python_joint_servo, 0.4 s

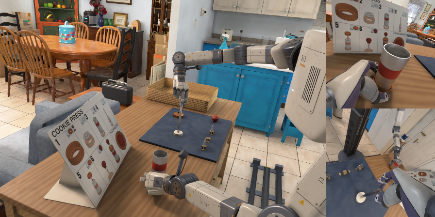R joints 56 69 -66 64 -62 91 67, 460 -494 199, 0 0 -100, -21 98 0, 19, tips 15 30 124, 23 64 125, 6 64 125, -10 40 66, -21 39 59. L joints 26 16 -62 73 26 -18 68, 525 -84 19, -4 -74 -67, -100 5 0, 58, tips 15 -10 124, 24 -83 126, 7 -83 125, -11 -43 56, -22 -42 51. Torso joints 791. Base. Camera 483 718 656, 5 -92 -38, -99 -9 8
right.servo_j([0.985, 1.211, -1.157, 1.121, -1.082, 1.593, 1.178])
right.gripper.move(0.019)
right.move_thumb(0.015, 0.030, 0.124)
right.move_index(0.023, 0.064, 0.125)
right.move_middle(0.006, 0.064, 0.125)
right.move_ring(-0.010, 0.040, 0.066)
right.move_little(-0.021, 0.039, 0.059)
left.servo_j([0.452, 0.276, -1.079, 1.281, 0.447, -0.307, 1.187])
left.gripper.move(0.058)
left.move_thumb(0.015, -0.010, 0.124)
left.move_index(0.024, -0.083, 0.126)
left.move_middle(0.007, -0.083, 0.125)
left.move_ring(-0.011, -0.043, 0.056)
left.move_little(-0.022, -0.042, 0.051)
torso.move(0.791)
base.move(0.000, 0.000, 0.000)

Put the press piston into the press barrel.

right.servo_j([0.963, 1.196, -1.162, 1.098, -1.083, 1.573, 1.153])
right.gripper.move(0.023)
right.move_thumb(0.015, 0.028, 0.124)
right.move_index(0.023, 0.065, 0.126)
right.move_middle(0.006, 0.065, 0.125)
right.move_little(-0.021, 0.038, 0.060)
left.servo_j([0.453, 0.275, -1.081, 1.279, 0.449, -0.305, 1.187])
left.gripper.move(0.043)
left.move_thumb(0.018, -0.041, 0.118)
left.move_index(0.023, -0.067, 0.124)
left.move_middle(0.007, -0.069, 0.122)
